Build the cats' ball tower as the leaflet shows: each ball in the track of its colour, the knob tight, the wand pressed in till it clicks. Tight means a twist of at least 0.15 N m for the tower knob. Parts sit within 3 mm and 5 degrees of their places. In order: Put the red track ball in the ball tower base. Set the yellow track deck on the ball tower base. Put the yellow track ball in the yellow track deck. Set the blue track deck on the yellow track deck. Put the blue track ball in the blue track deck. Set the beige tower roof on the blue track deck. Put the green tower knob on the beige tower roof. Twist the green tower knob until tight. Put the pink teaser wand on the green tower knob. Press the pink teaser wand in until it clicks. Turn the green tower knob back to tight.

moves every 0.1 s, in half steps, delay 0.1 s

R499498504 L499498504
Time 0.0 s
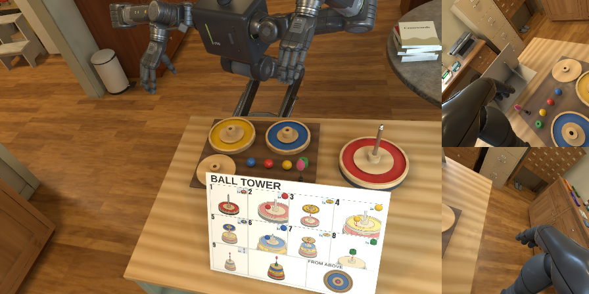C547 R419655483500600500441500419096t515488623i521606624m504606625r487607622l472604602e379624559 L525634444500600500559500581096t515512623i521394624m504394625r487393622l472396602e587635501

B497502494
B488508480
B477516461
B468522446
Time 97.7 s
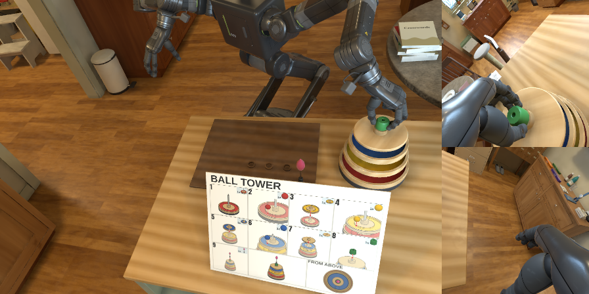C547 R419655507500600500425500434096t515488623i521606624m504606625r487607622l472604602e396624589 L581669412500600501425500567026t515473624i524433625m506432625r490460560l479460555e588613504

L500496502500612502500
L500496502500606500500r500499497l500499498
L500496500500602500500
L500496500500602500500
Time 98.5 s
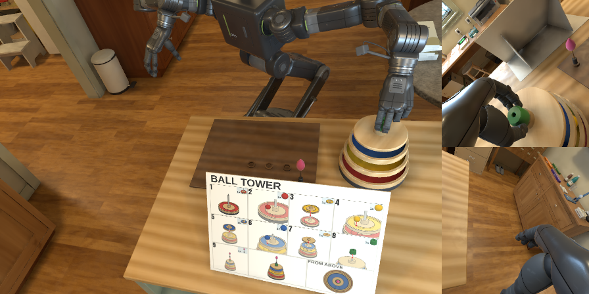C547 R419655507500600500425500434096t515488623i521606624m504606625r487607622l472604602e396624589 L582669412501600500558500582026t516474625i524433625m506433625r490458556l478458551e602640505

L498496502500570502500t499500500i500499500m500499500r500501500
L498496502502526500500t499501500
L497496504502478500500i500498500m500498500
L499496504502436498500t499500499i500498500m500497500
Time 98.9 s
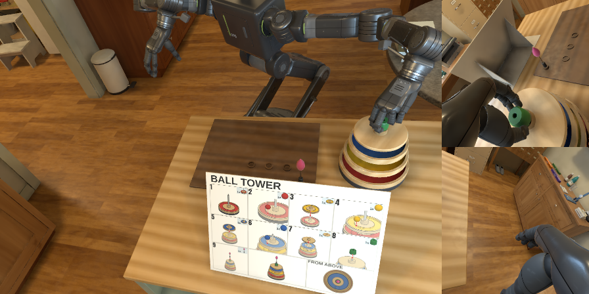C547 R419655507500600500425500434096t515488623i521606624m504606625r487607622l472604602e396624589 L581669412500600500575500567031t516477625i524432625m506432625r490459557l478458552e599643499

L499496506500408500500t500501499i500496500m500496500e528448570
L497498504500396500500t501502499i500497500
L497498504500398500500
L498496502498398500500t500501500r500501502l500500501
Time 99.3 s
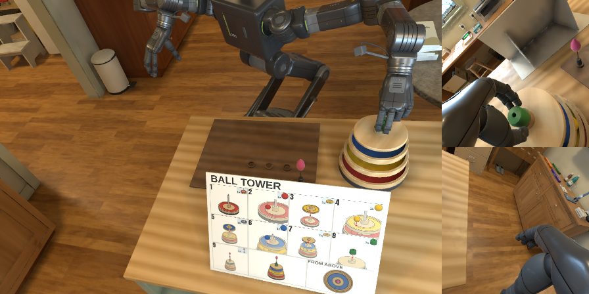C547 R419655507500600500425500434096t515488623i521606624m504606625r487607622l472604602e396624589 L581669412500600501518499598036t516479624i524428625m506428625r490459557l478458552e602631511

L500496502498400500500t499500500r500501506l501503503
L500498502498394500500l500501503
L498498500500390502500t499499500l501503504
L498496500498384502500r500500502
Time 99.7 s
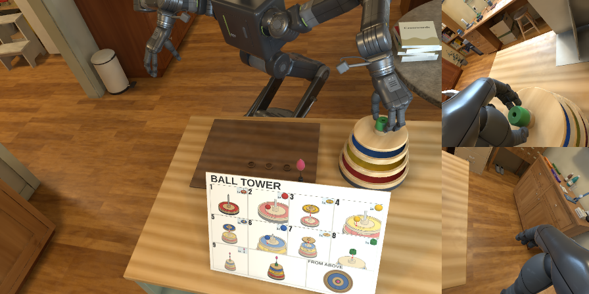C547 R419655507500600500425500434096t515488623i521606624m504606625r487607622l472604602e396624589 L581669412500600501449500586036t515479624i524428625m506428625r490460562l478460556e593615509

L500496500498382500500r500500502l501501503e419464429
L500498502500382500500r500500502
L500498502500380500500r500500502
L499500504500382500500l500499501e412516411
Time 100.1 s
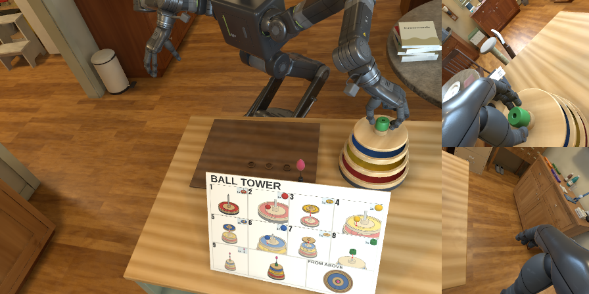C547 R419655507500600500425500434096t515488623i521606624m504606625r487607622l472604602e396624589 L581669412500600500403500522035t515478624i524428625m506428625r490460565l479462558e577611494

L501498504500382500500i500501500m500501500r500500501
L499498504500402500500t500496500i500505500m500505500
L501500504500434500500i500505500
L501498504500464500500t500496500i500505500m501505500
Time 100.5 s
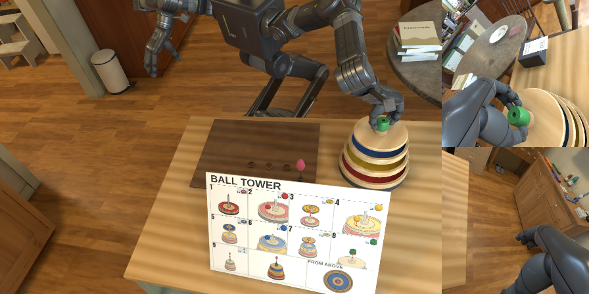C547 R419655507500600500425500434096t515488623i521606624m504606625r487607622l472604602e396624589 L581669412500600500410500457030t515476624i524431626m506431626r490460566l479461559e563617480

Lt500501500i500501499m500501499
Lt501491498i499504499m500504498r500500499l500500499
Lt502482496i498508498m499508497r500500497l500500497
Lt503477493i498511497m500510496
